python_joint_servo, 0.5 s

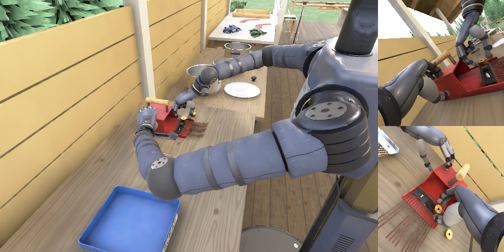R joints 64 52 -80 104 50 -51 38, 561 -183 49, 1 1 -100, 92 40 2, 33, tips 15 23 124, 24 70 125, 7 71 125, -10 41 64, -22 40 58. L joints 64 21 -91 65 21 19 46, 650 -67 67, 35 -63 -69, -32 61 -72, 48, tips 15 -15 124, 21 -78 125, 4 -79 125, -12 -79 122, -28 -81 109. Torso joints 736. Base. Camera 157 630 628, 35 -74 -57, -91 -42 0
right.servo_j([1.115, 0.904, -1.400, 1.823, 0.869, -0.895, 0.655])
right.gripper.move(0.033)
right.move_thumb(0.015, 0.023, 0.124)
right.move_index(0.024, 0.070, 0.125)
right.move_middle(0.007, 0.071, 0.125)
right.move_ring(-0.010, 0.041, 0.064)
right.move_little(-0.022, 0.040, 0.058)
left.servo_j([1.112, 0.370, -1.591, 1.128, 0.375, 0.335, 0.804])
left.gripper.move(0.048)
left.move_thumb(0.015, -0.015, 0.124)
left.move_index(0.021, -0.078, 0.125)
left.move_middle(0.004, -0.079, 0.125)
left.move_ring(-0.012, -0.079, 0.122)
left.move_little(-0.028, -0.081, 0.109)
torso.move(0.736)
base.move(0.000, 0.000, 0.000)

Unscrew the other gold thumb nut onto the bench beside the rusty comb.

right.servo_j([1.015, 0.619, -1.277, 1.787, 0.462, -1.684, 1.628])
right.move_thumb(0.015, 0.024, 0.124)
right.move_index(0.024, 0.071, 0.126)
right.move_middle(0.007, 0.071, 0.126)
right.move_ring(-0.010, 0.040, 0.065)
right.move_little(-0.021, 0.040, 0.059)
left.servo_j([1.119, 0.356, -1.625, 1.100, 0.373, 0.331, 0.827])
left.gripper.move(0.033)
left.move_index(0.021, -0.077, 0.126)
left.move_middle(0.005, -0.059, 0.121)
